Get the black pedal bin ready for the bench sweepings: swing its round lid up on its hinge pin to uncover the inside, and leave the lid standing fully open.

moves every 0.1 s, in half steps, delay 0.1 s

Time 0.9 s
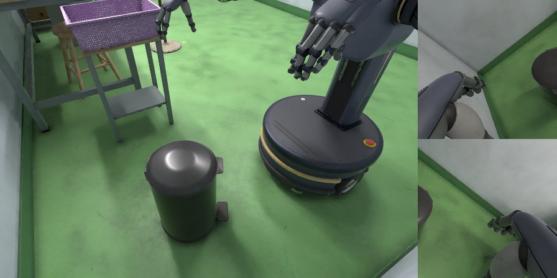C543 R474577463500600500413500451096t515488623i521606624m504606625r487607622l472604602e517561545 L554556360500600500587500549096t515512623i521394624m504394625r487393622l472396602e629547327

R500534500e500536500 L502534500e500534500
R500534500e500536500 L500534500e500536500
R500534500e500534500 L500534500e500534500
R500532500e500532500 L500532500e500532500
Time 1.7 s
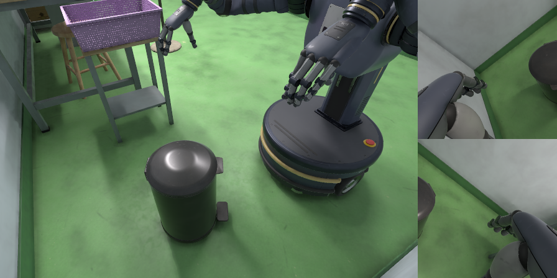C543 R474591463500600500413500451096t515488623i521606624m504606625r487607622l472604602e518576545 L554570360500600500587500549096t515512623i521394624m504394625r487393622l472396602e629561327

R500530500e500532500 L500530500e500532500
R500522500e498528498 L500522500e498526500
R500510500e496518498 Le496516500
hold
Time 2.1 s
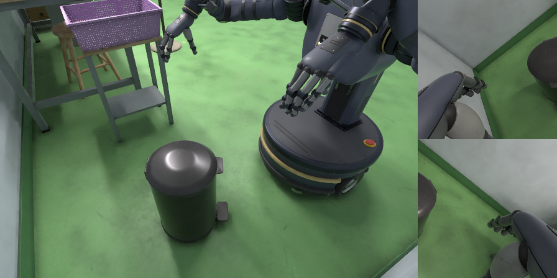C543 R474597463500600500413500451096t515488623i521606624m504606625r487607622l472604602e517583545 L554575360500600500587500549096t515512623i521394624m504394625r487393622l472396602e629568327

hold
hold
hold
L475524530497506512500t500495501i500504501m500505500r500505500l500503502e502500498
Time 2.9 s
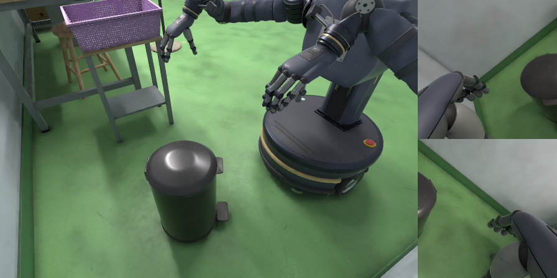C543 R474596463500600500413500451096t515488623i521606624m504606625r487607622l472604602e517584545 L544585371484599496590517541078t515500624i521408626m504406625r488405622l472404607e626571328

L451578558493516532500t500488500i500511500m500512500r500512500l500510502e485574515
L458584551493516532500t500489500i500510500m500511500r500511500
L462590545493518532500t500491500i500503500m500502500r500505500l500505500
L469600536493518532500t500499500i500502500m500502500r500502500l500503500
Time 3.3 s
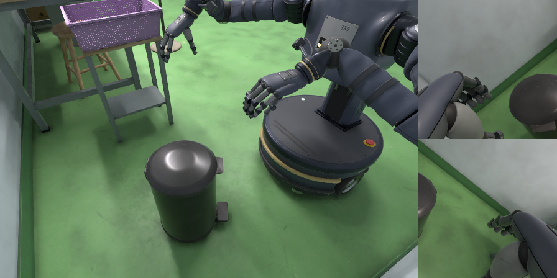C543 R474596463500600500413500451096t515488623i521606624m504606625r487607622l472604602e517583545 L533601382461592494588539528050t515485624i521421626m504420625r488420622l472415609e622586331

L476604528493516532500t500496499i500504499m500503499r500501500l500504500e541578519
L485608517493514532500t501484497i500512498m500507499e552572520
L491610509491516531500t500497500i500502500m500501500r500501500e560568523
L500612500492516529500t500505501i500497501m500499501r500501500e568566528
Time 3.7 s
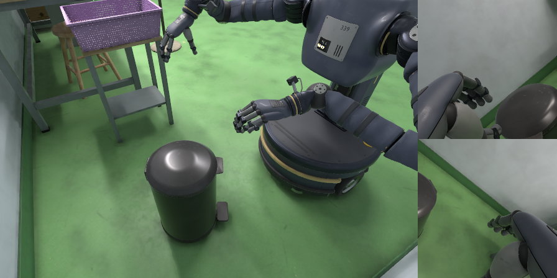C543 R474596463500600500413500451096t515488623i521606624m504606625r487607622l472604602e517583545 L527623388441581495579559516033t516475623i521429624m504424625r488422622l473420609e630602335

L507610493494516530500e570562532
L511598489494514528500e567560538
L513586487494512524500i500499500e559558543
L511570487494510520500
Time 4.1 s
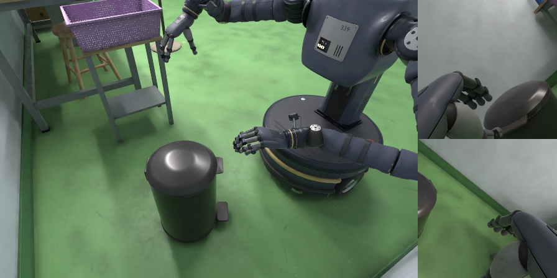C543 R474596463500600500413500451096t515488623i521606624m504606625r487607622l472604602e517583545 L528644387426567499567574504045t515483624i521423626m504422626r488422622l473420609e644616341

L507542491495506512500
hold
hold
hold
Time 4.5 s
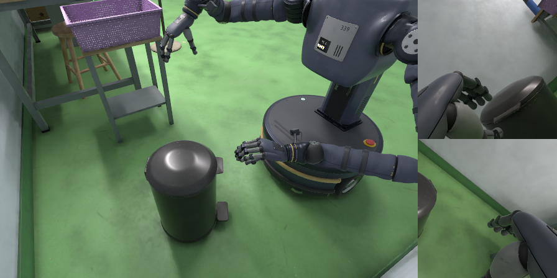C543 R474596463500600500413500451096t515488623i521606624m504606625r487607622l472604602e517583545 L529652385421562500562579500046t515483625i521423626m504422626r488422622l473420609e650622347

hold
hold
L500498500
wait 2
L476516502501500508500t500498500i500502500m500502500r500502500l500502500
L452534502501500514500t500495500i500506500m500506500r500505500l500505500
L442542503501500516500t500495500r500505500l500505500
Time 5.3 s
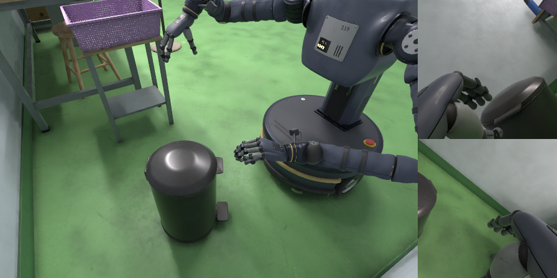C543 R474596463500600500413500451096t515488623i521606624m504606625r487607622l472604602e517583545 L527652385420560500560580500045t515483625i521423626m504423626r488423622l473420609e649624348

L442534503499498516500t500495500i500506500m500506500r500505500l500505500
L450524504499498514500t500496500i500506500m500506500r500505500l500505500
L462516501499500510500t500496500i500506500m500506500r500505500l500505500
L476510500501500506500t500496500i500506500m500506500r500505500l500505500
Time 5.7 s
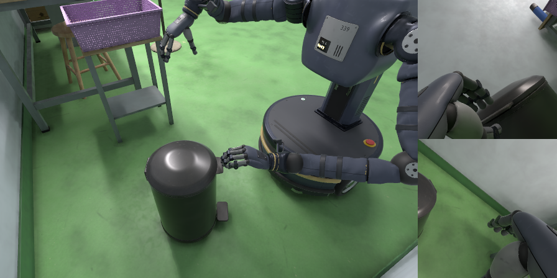C543 R474596463500600500413500451096t515488623i521606624m504606625r487607622l472604602e517583545 L515659386413550499550587500031t515477625i521431626m504431626r488429622l473427609e638631356

L486504499502500504500t500495500i500506500m500506500r500505500l500505500
L494502500500500502500t499495500i500506500m500506500r500505500l500505500
L496500500t499495500i500506500m500506500r500505500l500505500
Lt500495500i500506500m500506500r500505500l500505500
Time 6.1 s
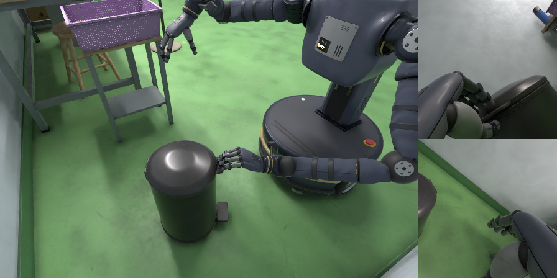C543 R474596463500600500413500451096t515488623i521606624m504606625r487607622l472604602e517583545 L511661386412547500547588500018t515472625i521439626m504438626r488436622l473434609e634631357

Lt500495500i500507500m500506500r500505500l500505500
Lt500495500i500507500m500506500r500505500l500505500
Lt500494500m500507499r500505500l500505500
Lt500495498i500503498m500503498r500509500l500510500
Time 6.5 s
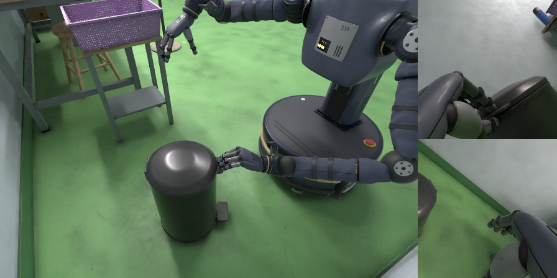C543 R474596463500600500413500451096t515488623i521606624m504606625r487607622l472604602e517583545 L511660386412547500547588500007t515467625i521446627m504443627r488442622l473440609e633631357

Lt501490496i499505497m500503497l500508500
L498502500t501487495i499507496m500503497
L500486500500500498500m500502499r500503498
L498466500500500496500r501504498
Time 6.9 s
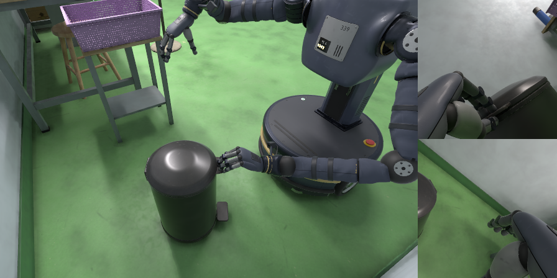C543 R474596463500600500413500451096t515488623i521606624m504606625r487607622l472604602e517583545 L511660386412547500547588500004t515465624i521447625m504446625r487448623l473449609e633631357

L492436499500500496500t501489496i500506498e509490487
L486416499500500494500r501502499e503486484
L476402498501500492500t501488496e490480481
L466396499501500492500t501489497e470468471
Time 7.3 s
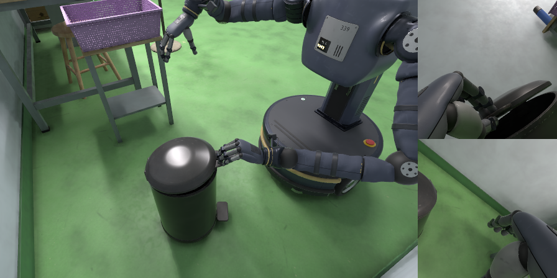C543 R474596463500600500413500451096t515488623i521606624m504606625r487607622l472604602e517583545 L509649386413550499550587500003t515465624i521448625m504447625r488449622l473450609e635630355

L458398501501500492500e447452461
L450404500501500492500e433438458
L440408499501500492500e423430465
L432412500501500492500
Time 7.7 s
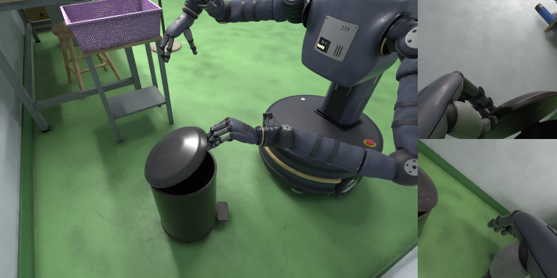C543 R474597463500600500413500451096t515488623i521606624m504606625r487607622l472604602e517583545 L501628386416555500555584500002t515464624i521448625m504447625r488448622l473450609e625620347

L424422500499500490500r500504498
L418428499501500490500
L412436499501500492500
L408444498501500492500t500492498r501506497e416430519
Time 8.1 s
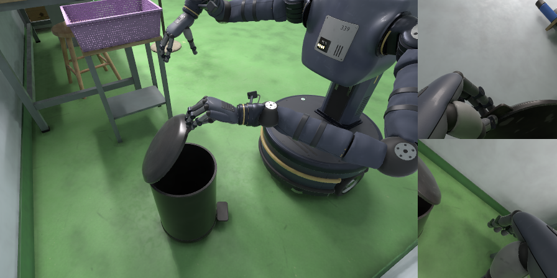C543 R474596463500600500413500451096t515488623i521606624m504606625r487607622l472604602e517583545 L485610386420560500560580500001t515463623i521448625m504446625r487447622l473450609e607605344

L404454498501498492500e415430529
L398462498501498492500e416434541
L394472497501498492500e419442555
L394482497501498492500e420446570
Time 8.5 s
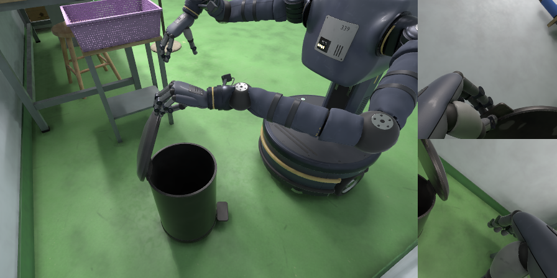C543 R474596463500600500413500451096t515488623i521606624m504606625r487607622l472604602e517583545 L465599386424565500565576500002t515463623i521446626m504445626r486445623l473450609e589589350

L406492498499498494500e429458576
L420498497498498498500e441470577
L442504497500498500500
L460504497t501495499
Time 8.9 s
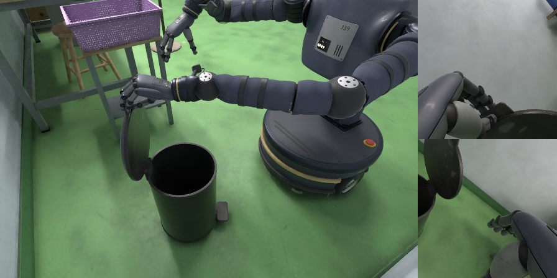C543 R474596463500600500413500451096t515488623i521606624m504606625r487607622l472604602e517583545 L445596386428570501570572500004t515462623i522442627m503443627r486442625l473450609e574577365

L480506496
L492506497498498502500i498512496
hold
hold
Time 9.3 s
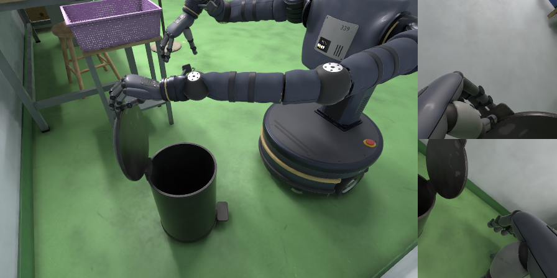C543 R474596463500600500413500451096t515488623i521606624m504606625r487607622l472604602e517583545 L440596386429570501570571500005t515463623i521443627m504443627r486442624l473450609e570574372

Lt501496499i500509497m500503499r502508497
L498504496t500498499i500503499m500501499r501503499
Lt500501500i500499500m500499500r500499500l500499500
Lt500502500i500498500m500498500r500498500l500497500
Lt500503500i500496500m500497500r500496500l500496500
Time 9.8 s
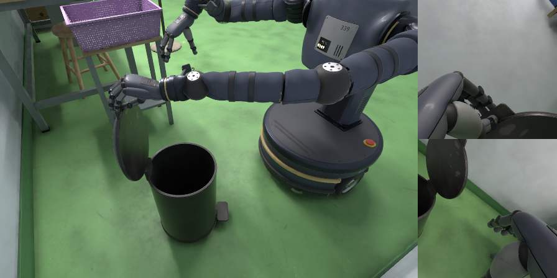C543 R474596463500600500413500451096t515488623i521606624m504606625r487607622l472604602e517583545 L440596386429570500570571500007t515464623i521442627m503442627r486441625l473449609e570574372

Lt499505500i500496499m500496499r500496499l500495500
Lt499515501i500487499m500488499r501488498l500485500
Lt498527501i500481499m501486499r501483498l500475500
Lt498534500i500483499m501483499r501487498l500478500
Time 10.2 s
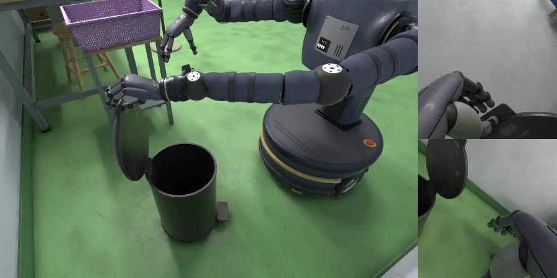C543 R474596463500600500413500451096t515488623i521606624m504606625r487607622l472604602e517583545 L440596386428569500569572500019t516467622i521432626m503433626r487432623l473437610e570575372

Lt498535500r501490499
Lt499535500i500497500m500494500l500494500
Lt501533499r500497500
Lt500532499
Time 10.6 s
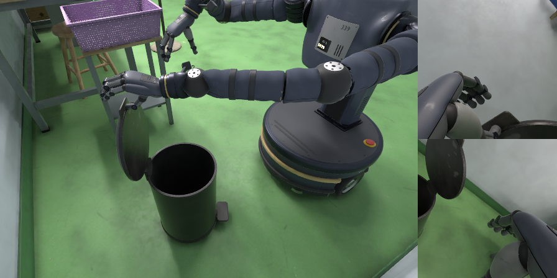C543 R475596463500600500413500451096t515488623i521606624m504606625r487607622l472604602e517583545 L440593386427569500569573500046t515481622i521419625m504420625r488419622l473418610e570574372

L498524498t500532498
L498520498
L498506496t501530498
L500488496t502525498
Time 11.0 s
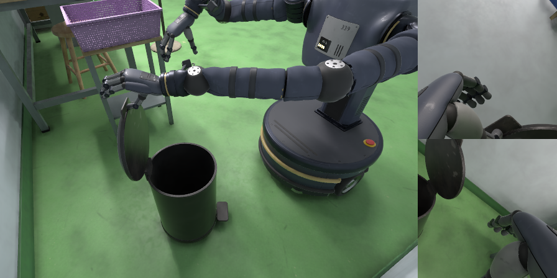C543 R475596463500600500413500451096t515488623i521606624m504606625r487607622l472604602e517583545 L440592386428569500569572500052t515486623i521419626m504419625r487419622l473417610e570573372

L514468497t502520498
L534454499t501504499
L564446501t499484502
L586456503t498481503
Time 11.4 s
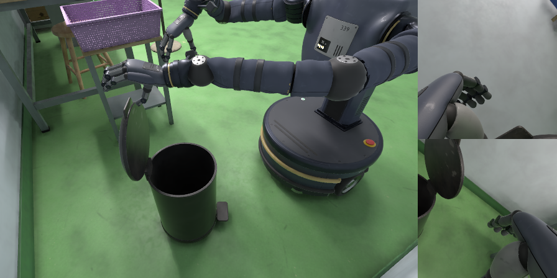C543 R474597463500600500413500451096t515488623i521606624m504606625r487607622l472604602e517583545 L445584386428570499570572500069t517504622i521419626m504419625r487419622l473417610e573567366

L596474500e567488417
L592486500e564488431
L558494501e542494459
L520502502t500499500
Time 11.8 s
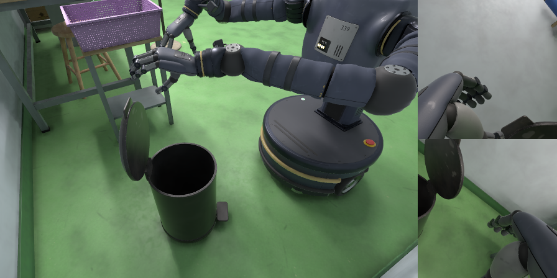C543 R474597463500600500413500451096t515488623i521606624m504606625r487607622l472604602e517583545 L464579385428569499569572500054t515488625i521419626m504419625r487419622l473417610e586565349

L502502502
hold
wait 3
L500502500
hold
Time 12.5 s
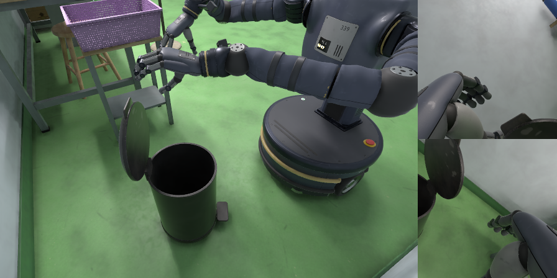C543 R474596463500600500413500451096t515488623i521606624m504606625r487607622l472604602e517583545 L465579386428569500569572500053t515487625i521419626m504419625r487419622l473417610e588565348

hold
hold
L500532502
L498566502
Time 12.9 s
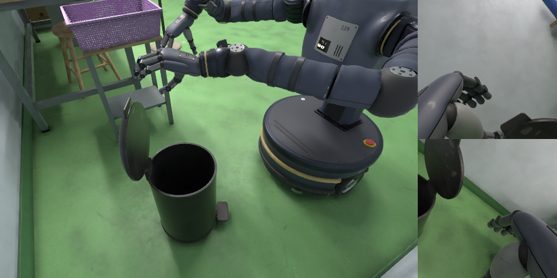C543 R474596463500600500413500451096t515488623i521606624m504606625r487607622l472604602e517583545 L465579386428569500569572500053t515487625i521419626m504419625r487419622l473417610e588565348

L492584501
L484578503e489558517
L470572503e480548528
L458560502
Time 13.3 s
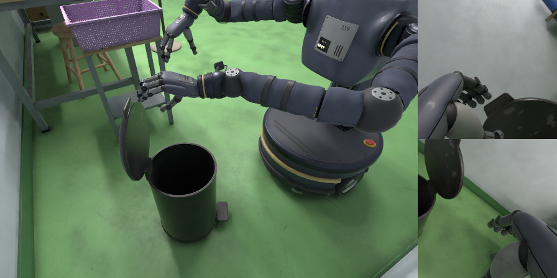C543 R474596463500600500413500451096t515488623i521606624m504606625r487607622l472604602e517583545 L462596386428570500570572500053t515487625i521419626m504419625r487419622l473417610e586577350

L454536502
L454510500
L460498501
L468498501
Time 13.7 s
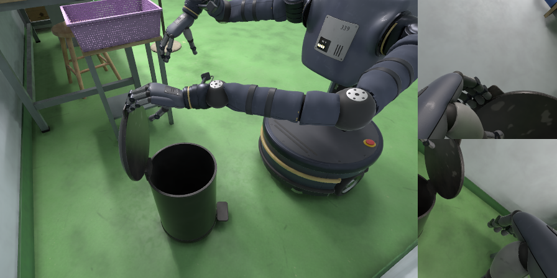C543 R474596463500600500413500451096t515488623i521606624m504606625r487607622l472604602e517583545 L452603387428570500570572500053t515487625i521419626m504419625r487419622l473417610e580582358

L478500500
L484498499
hold
hold
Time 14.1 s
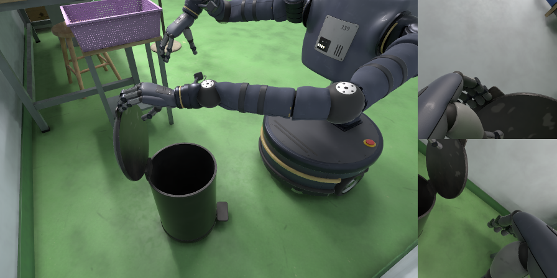C543 R474596463500600500413500451096t515488623i521606624m504606625r487607622l472604602e517583545 L448602387428570500570572500051t515487625i521422625m504421625r487419622l473417610e576581363

L498502500
Li500497500
Lm500497500
L502502498i500496500
L508500499m500496500
L526498500
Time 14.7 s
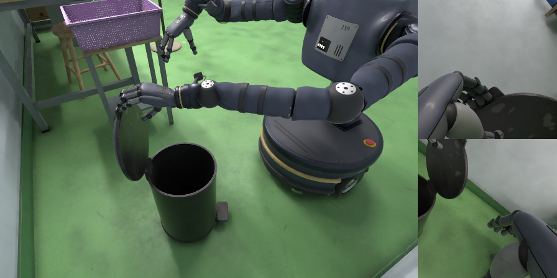C543 R474596463500600500413500451096t515488623i521606624m504606625r487607622l472604602e517583545 L448602387428569500569572500051t515487625i521421625m504420625r487419622l473417610e576582363

L544492500i500499500m500500501
L564482497i500501500m500501500e545488442
L578468498m500502500
L584456499
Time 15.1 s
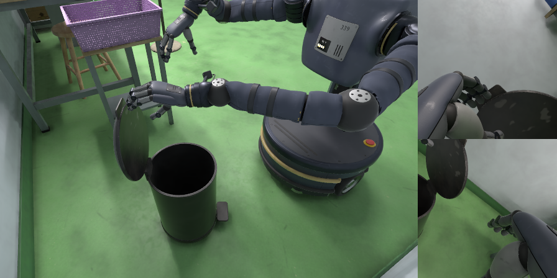C543 R474597463500600500413500451096t515488623i521606624m504606625r487607622l472604602e517583545 L457601387428569499569572500054t515487625i521418625m504418625r487419622l473417610e582581355

L580452501i500501500
L550468500
L518488501
hold
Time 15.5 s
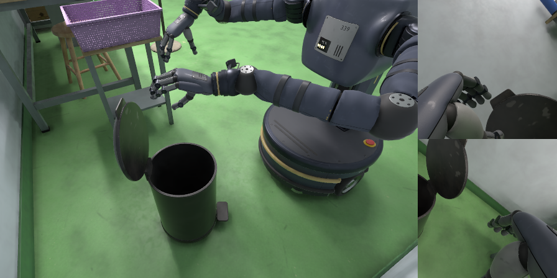C543 R474596463500600500413500451096t515488623i521606624m504606625r487607622l472604602e517583545 L472592386428569499569572500052t515487625i521419625m504420625r487419622l473417610e592577344

hold
hold
hold
hold
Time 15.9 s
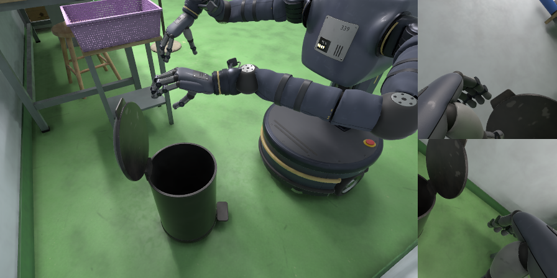C543 R474596463500600500413500451096t515488623i521606624m504606625r487607622l472604602e517583545 L472592387428569500569572500052t515487625i521420625m504420625r487419622l473417610e592576344

hold
hold
hold
hold
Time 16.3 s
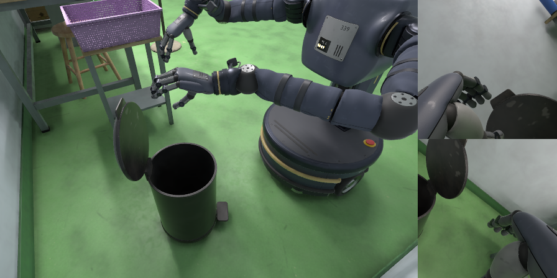C543 R474596463500600500413500451096t515488623i521606624m504606625r487607622l472604602e517583545 L472592387428569500569572500052t515487625i521420625m504420625r487419622l473417610e592576344

done
